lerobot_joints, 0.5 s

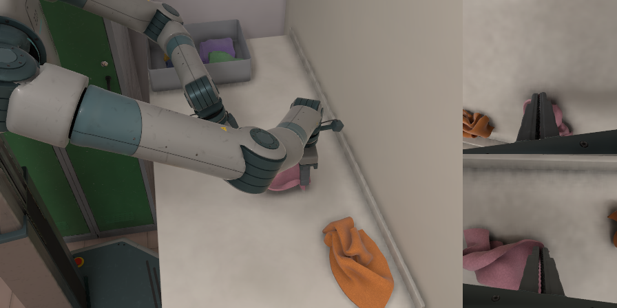R joints 64 18 -95 64 67 -66 -112, 693 -131 35, 8 -2 -100, -27 -96 0, 5. L joints 51 14 -88 105 33 -82 -84, 514 -69 96, 31 -17 -94, -8 98 -21, 3. Torso joints 937. Base. Camera 257 -855 1029, 20 65 -73, 95 -30 -1
{"right_j1.pos": 64.5, "right_j2.pos": 18.4, "right_j3.pos": -94.9, "right_j4.pos": 64.4, "right_j5.pos": 67.5, "right_j6.pos": -66.1, "right_j7.pos": -111.8, "right_grip.pos": 4, "left_j1.pos": 50.9, "left_j2.pos": 14.2, "left_j3.pos": -87.5, "left_j4.pos": 105.3, "left_j5.pos": 33.3, "left_j6.pos": -82.1, "left_j7.pos": -83.6, "left_grip.pos": 2, "t1.pos": 936.5, "forward.pos": 0.0, "left.pos": 0.0, "turn_left.pos": 0.0}

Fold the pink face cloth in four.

{"right_j1.pos": 68.7, "right_j2.pos": 28.9, "right_j3.pos": -93.8, "right_j4.pos": 88.5, "right_j5.pos": 55.4, "right_j6.pos": -71.3, "right_j7.pos": -87.4, "right_grip.pos": 5, "left_j1.pos": 60.3, "left_j2.pos": 16.7, "left_j3.pos": -92.1, "left_j4.pos": 114.3, "left_j5.pos": 34.5, "left_j6.pos": -85.3, "left_j7.pos": -96.3, "left_grip.pos": 0, "t1.pos": 936.7, "forward.pos": 0.0, "left.pos": -0.1, "turn_left.pos": 0.0}
